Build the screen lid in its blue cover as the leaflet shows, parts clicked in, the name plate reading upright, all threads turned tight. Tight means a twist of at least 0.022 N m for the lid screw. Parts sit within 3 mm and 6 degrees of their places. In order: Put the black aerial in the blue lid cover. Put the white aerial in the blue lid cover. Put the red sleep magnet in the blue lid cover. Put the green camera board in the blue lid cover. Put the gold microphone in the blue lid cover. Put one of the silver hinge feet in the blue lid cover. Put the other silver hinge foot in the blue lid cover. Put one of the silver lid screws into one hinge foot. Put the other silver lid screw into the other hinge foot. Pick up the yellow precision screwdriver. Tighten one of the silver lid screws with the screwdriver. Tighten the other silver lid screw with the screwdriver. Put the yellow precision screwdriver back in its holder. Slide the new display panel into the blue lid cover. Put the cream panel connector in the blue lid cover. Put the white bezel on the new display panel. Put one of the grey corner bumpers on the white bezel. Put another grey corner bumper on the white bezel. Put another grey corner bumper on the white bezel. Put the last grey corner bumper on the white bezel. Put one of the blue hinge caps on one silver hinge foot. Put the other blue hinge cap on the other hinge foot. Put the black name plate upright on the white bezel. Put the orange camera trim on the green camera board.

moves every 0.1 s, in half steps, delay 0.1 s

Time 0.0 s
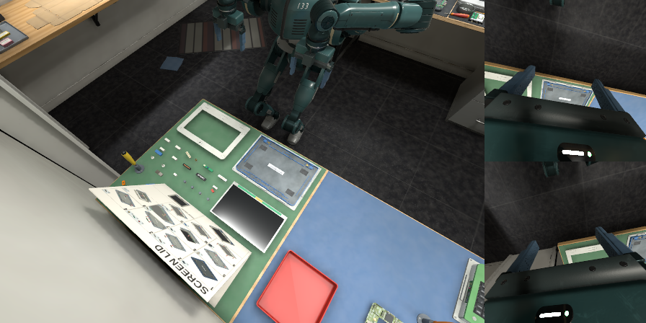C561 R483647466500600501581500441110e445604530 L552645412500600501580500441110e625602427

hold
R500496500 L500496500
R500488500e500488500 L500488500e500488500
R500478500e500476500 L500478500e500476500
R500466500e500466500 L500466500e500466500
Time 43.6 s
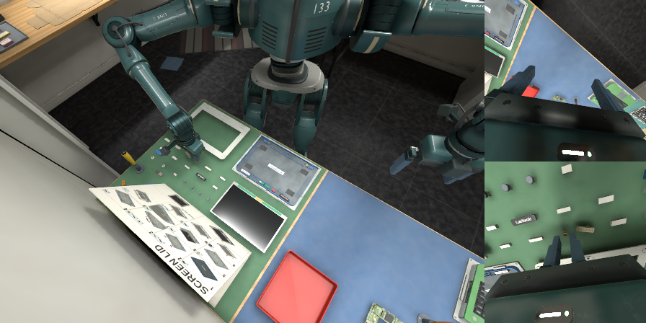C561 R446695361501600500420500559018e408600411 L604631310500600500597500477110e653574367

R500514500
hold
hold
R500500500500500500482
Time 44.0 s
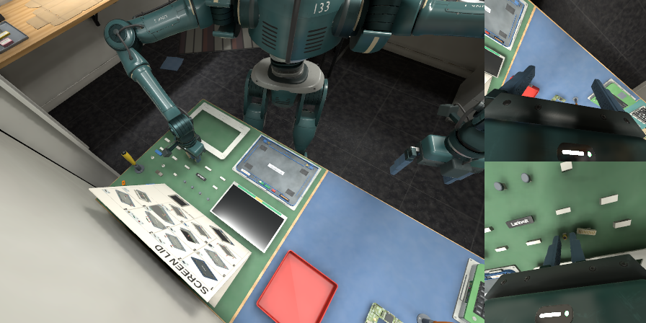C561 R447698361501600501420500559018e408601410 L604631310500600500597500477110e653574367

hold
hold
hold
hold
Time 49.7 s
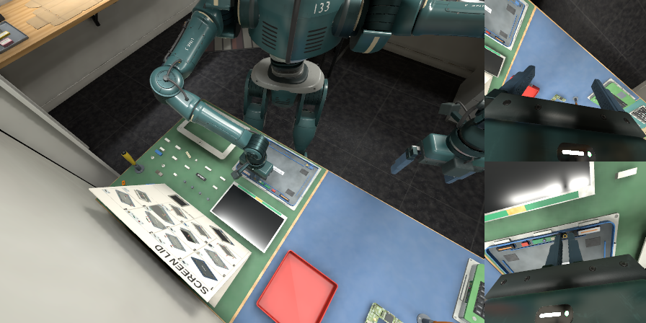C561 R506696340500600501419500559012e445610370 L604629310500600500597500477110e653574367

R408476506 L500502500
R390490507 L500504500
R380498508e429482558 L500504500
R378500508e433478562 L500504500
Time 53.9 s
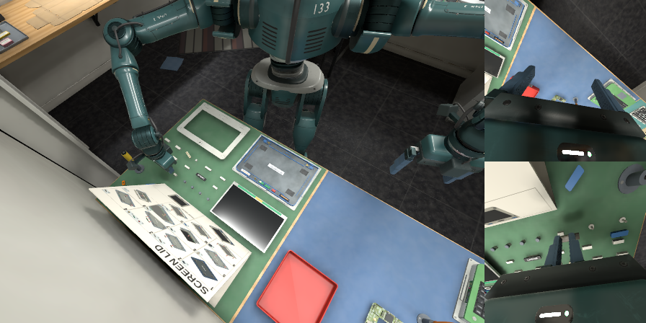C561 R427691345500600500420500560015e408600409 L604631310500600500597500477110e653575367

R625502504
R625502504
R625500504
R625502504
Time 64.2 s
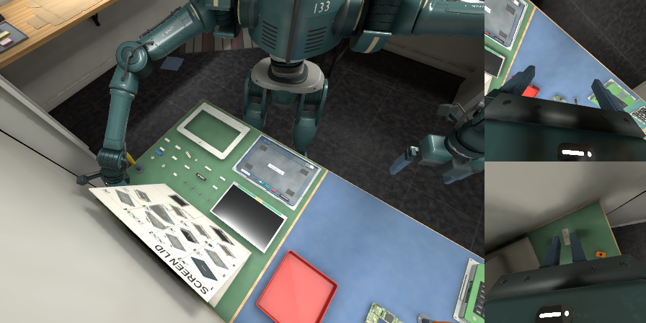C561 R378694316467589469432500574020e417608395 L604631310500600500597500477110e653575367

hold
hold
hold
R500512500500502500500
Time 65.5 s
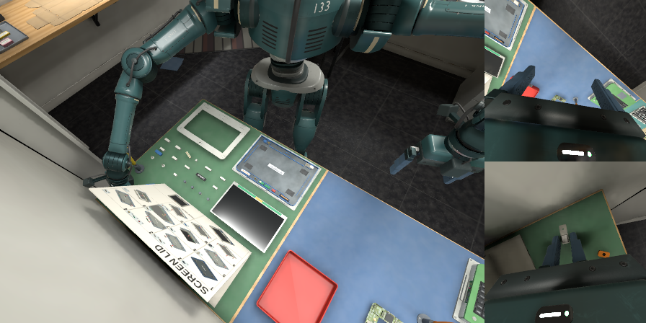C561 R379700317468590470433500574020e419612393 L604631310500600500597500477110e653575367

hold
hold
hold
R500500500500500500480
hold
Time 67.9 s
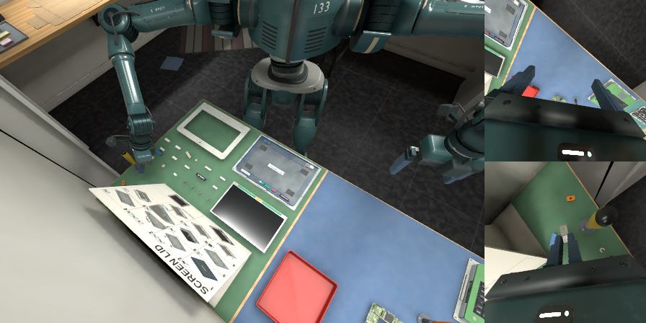C561 R399688344466589471449509585011e404597421 L604631310500600500597500477110e653575367

R518546543512474505500
R510536527510482503500
R505528518506490501500
R503514508
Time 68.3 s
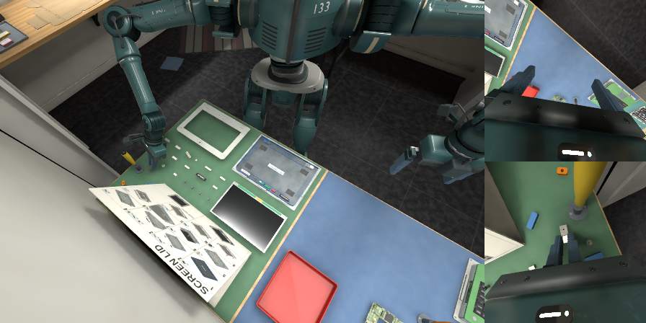C561 R403698353468590471434501576011e404600424 L604631310500600500597500477110e653575367

R502504502500498500510
hold
R500500500
hold
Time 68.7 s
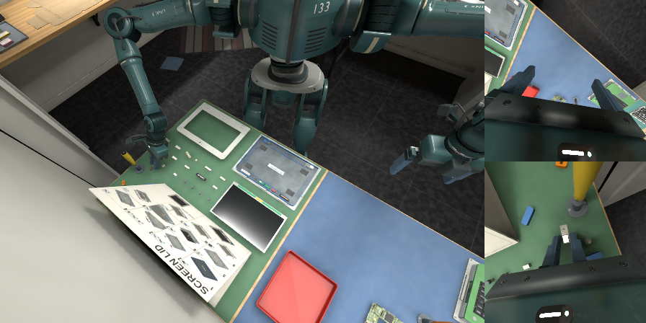C561 R404700354468590471433500574020e404600424 L604631310500600500597500477110e653575367

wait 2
R500492500 L500492500
R500480500500502500500 L500484500
R500468500500512494500
R500462500499526488504 L500498500
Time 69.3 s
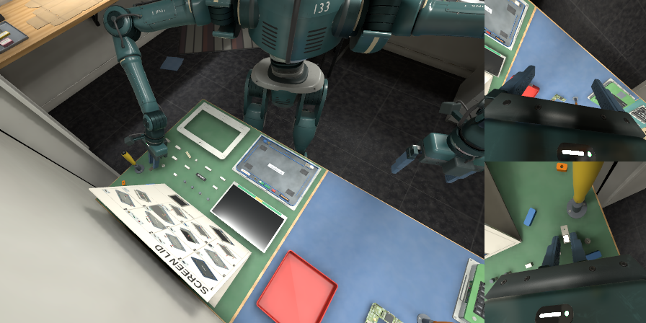C561 R404697354468590471434501575021e404600425 L604629310500600500597500477110e653574367

R500470500499544482500 L500504500
R498484502500558478500 L500504500
R498494500500566478500 L500504500
R500498500500568480500 L500504500
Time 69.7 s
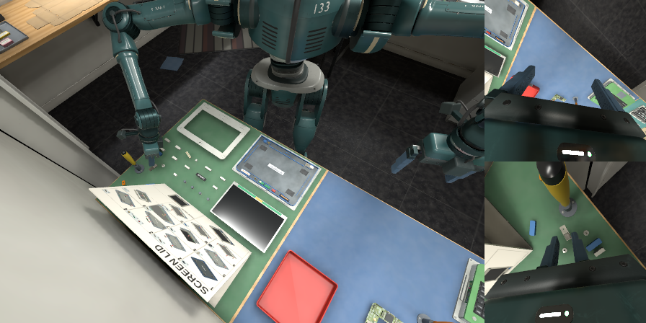C561 R404692354472594480459507591025e404598426 L604629310500600500597500477110e653574367

R500500502503568482500 L500504500
R500500502503568484500 L500504500500500502500
R500500500505568488500
R500500502505568490500e507502467 L500502500
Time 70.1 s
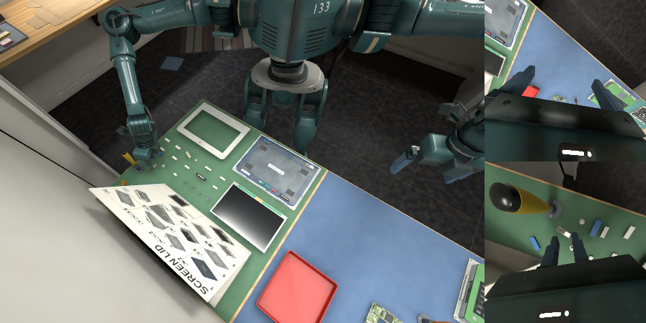C561 R404691355478597494510509599025e405599422 L604630310500600501597500477110e653575367

R500502500505564492500
R498504500506562496500 L500502500
R498506502508554497500
R500506502506542498500 L500502500
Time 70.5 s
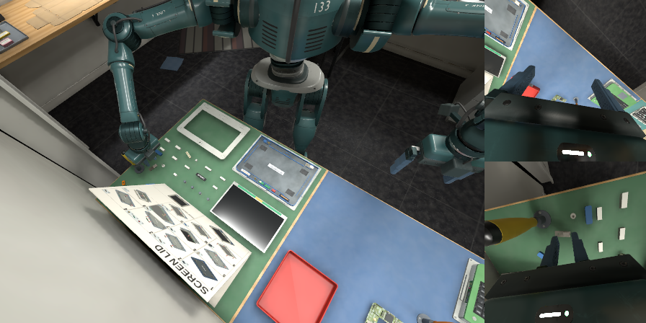C561 R403692355485598509561502579025e406600416 L604631310499600501597501477110e653575367

R500512502504528500500
R500518500502514500500 L500502500
R500514500
hold
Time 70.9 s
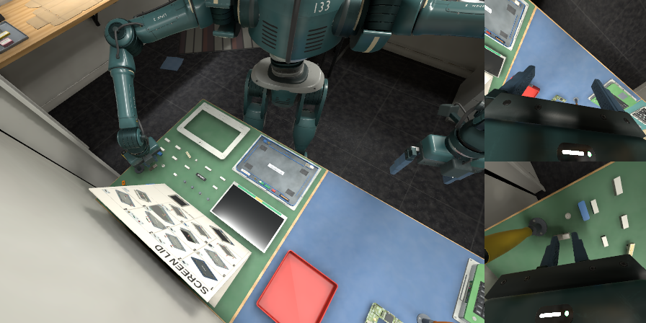C561 R403695355488598514574499567025e407602412 L604631310499600501597501477110e653575367

R500500500500500502500
hold
R500500500500500500500
R500502500
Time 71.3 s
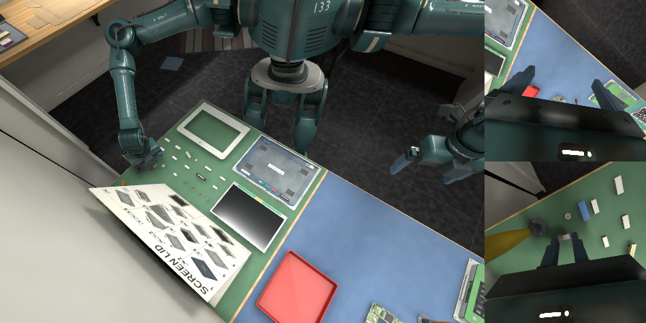C561 R403695355487598514574500567025e408602412 L604631310499600501597501477110e653575367

R500512500500506500500
R500522500500512500500
R498524500500510500500
R500520500
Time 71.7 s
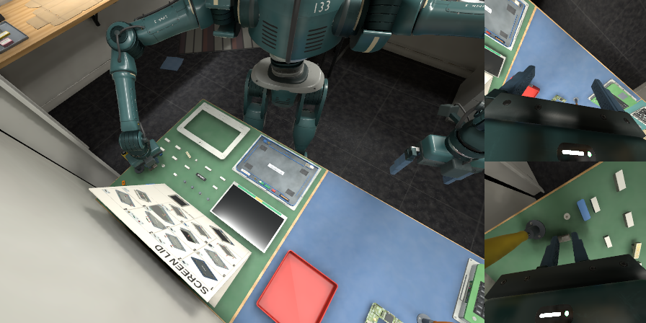C561 R403698355488598515578499563025e408604411 L604631310499600501597501477110e653575367

R500512500
hold
hold
R500500500500500500475
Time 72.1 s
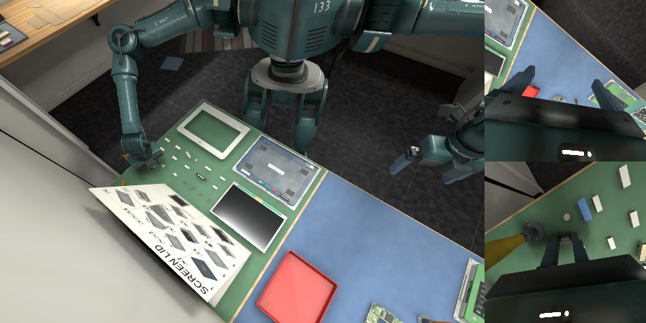C561 R403700355489598515578499562025e409605410 L604631310499600501597501477110e653575367

hold
hold
hold
hold
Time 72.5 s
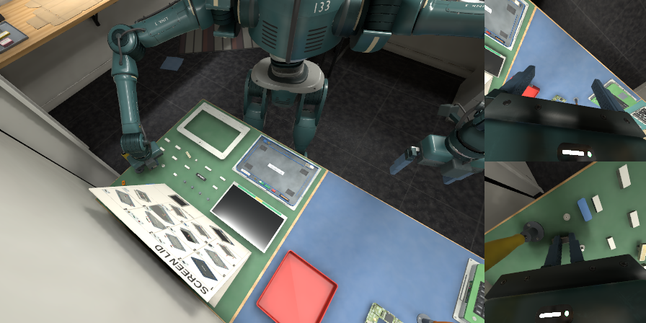C561 R403700355489598515578500562015e409605410 L604631310499600501597501477110e653575367

hold
R500490500
R504480502
R518462504500492498500
R537452507500482496500e490472519
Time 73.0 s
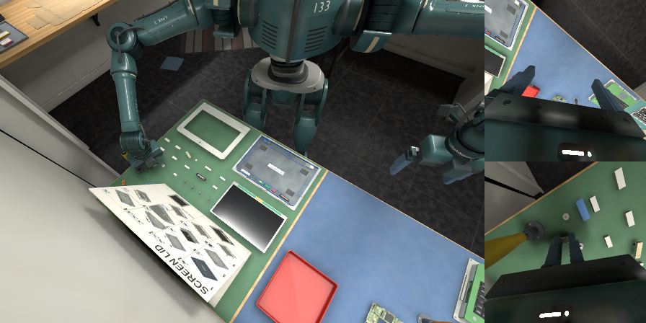C561 R404697355489598515578499563015e408604411 L604631310499600501597501477110e653575367

R572466516500466496500
R600488524498452494500
R615500527498446494500
R615502527498446494500
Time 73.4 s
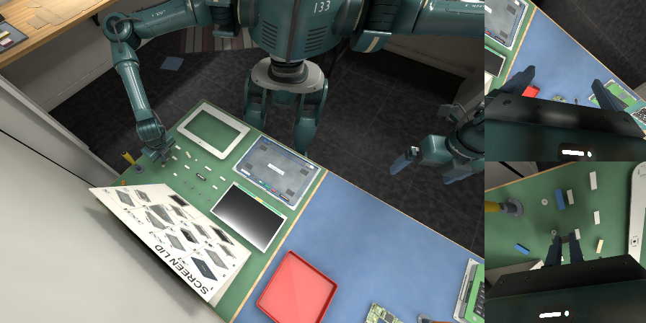C561 R421691359488599510557498582015e406600415 L604631310499600501597501477110e653575367

R617504526498444494500e505500484
R617504526498444496500
R615502527498444498500
R617502528500444498500
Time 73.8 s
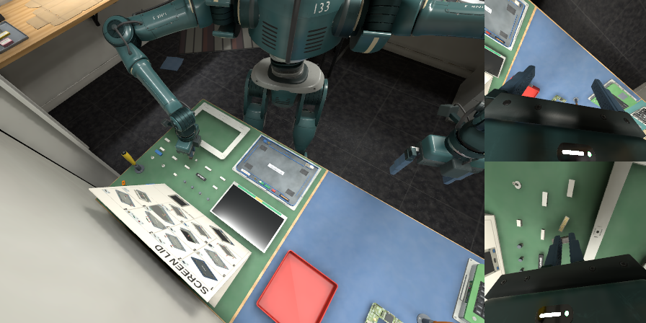C561 R446692365488599503518499598015e407600413 L604631310499600501597501477110e653575367

R617502526500444498500
R615502527498446500500e536516429
R615502527496446500500e550518420
R616500524498446502500e561526415
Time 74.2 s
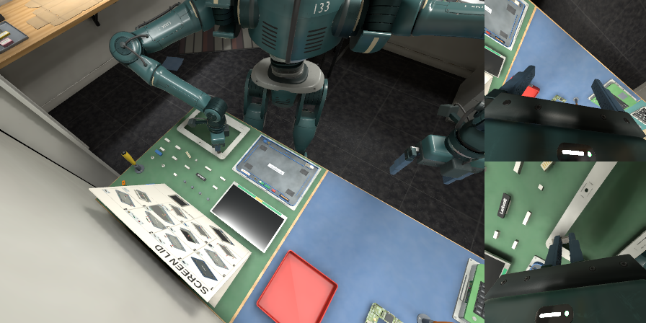C561 R471692371488599497477500597015e413604400 L604631310500600501597501477110e653575367

R617502526498444502500e575532414
R615502527498446502500e589530414
R608502525496448504500e598530422
R602502524496450504500e601528433
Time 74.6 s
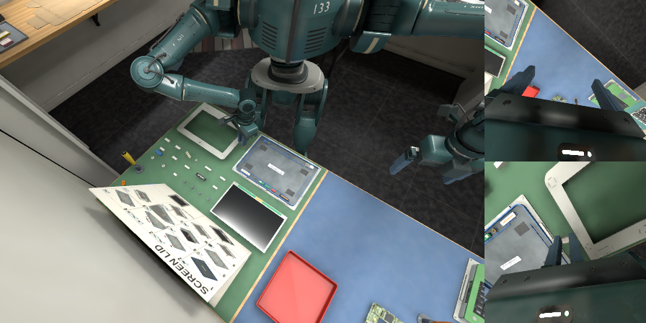C561 R496692377489599490440501580015e429610381 L604631310500600501597501477110e653575367

R588506521498460504500e594524448
R572510516500470504500
R549514512500484502500
R531516505500494500500
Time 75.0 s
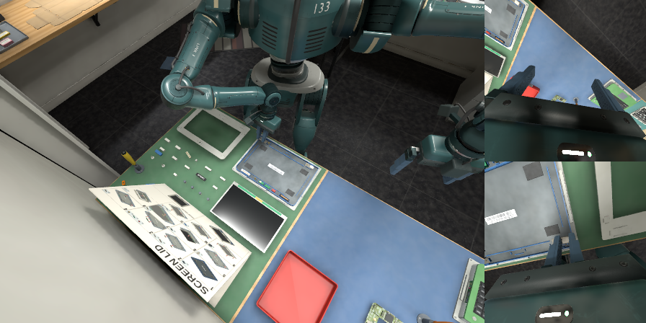C561 R512694381489598486421499561015e449616369 L604631310500600501597501477110e653575367

R514512503
hold
hold
hold
R498502500498500500500
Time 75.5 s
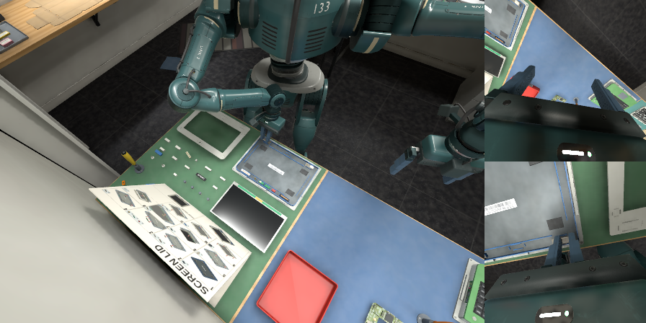C561 R516696382489598486419499559015e454618369 L604631310499600501597501477110e653575367

R498504500
R498506500
R500506500
R500506500
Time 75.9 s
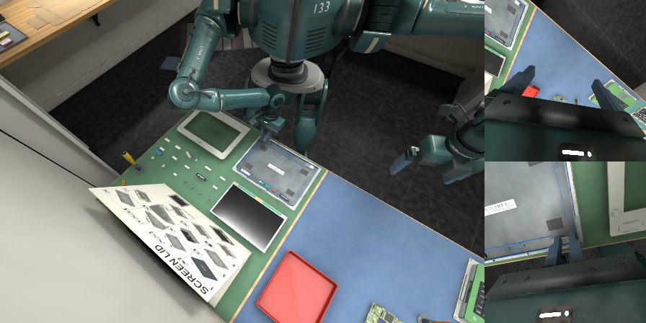C561 R516697382489598485419500559015e454619369 L604631310499600501597501477110e653575367

R500506500
R500504500
hold
hold
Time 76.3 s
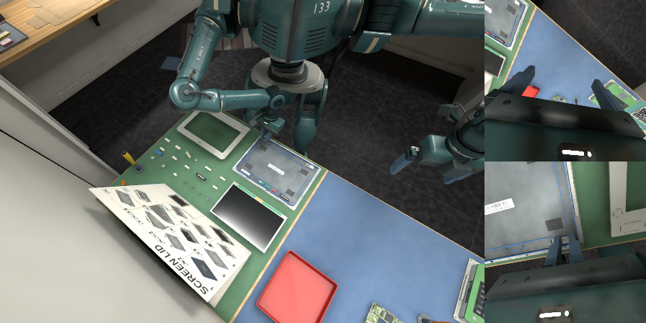C561 R516698382489598485419500559015e454620369 L604631310499600501597501477110e653575367

R500500500
R500500500500500500510
R500500500500500500505
hold
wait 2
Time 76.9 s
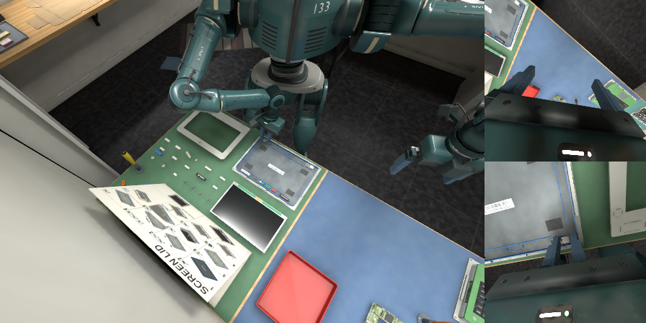C561 R516698382489598485419500559020e454620369 L604631310499600501597501477110e653575367

hold
R500490500 L500490500
R494482499 L500484500
R467476493 L500488500
R436478483502500500500 L500498500
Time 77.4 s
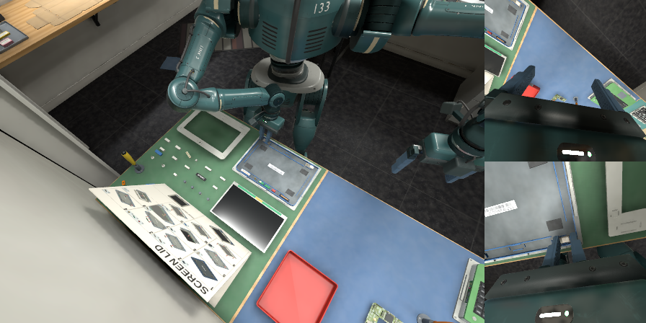C561 R516696382489598485419500559020e453618369 L604629310499600501597501477110e653575367

R408486476504500498500e401444536 L500502500
R391494471506500496494e390442557 L500504500
R387496469506500496500e393444571
R387498471506500496500e402450582 L500502500
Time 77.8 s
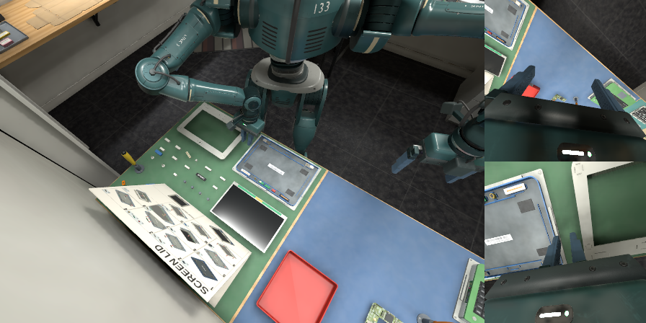C561 R494693376491599488419500559015e434608377 L604629310499600501597501477110e653575367

R385498471506500498500e410470598 L500502500
R383498470506500498500e422478603
R385498471506500498500e438490601 L500504500
R385498469504500498500e453486590
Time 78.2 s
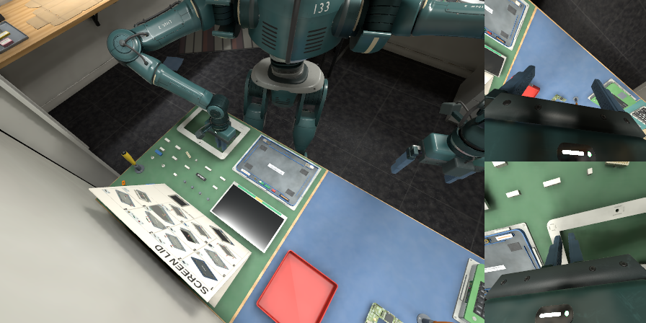C561 R470692369494600492419500559014e414600397 L604630310499600501597501477110e653575367

R385498471506500498500 L500502500
R383498470506500498500 L500502500
R385498469504500496500
R385498469504500496500 L500502500
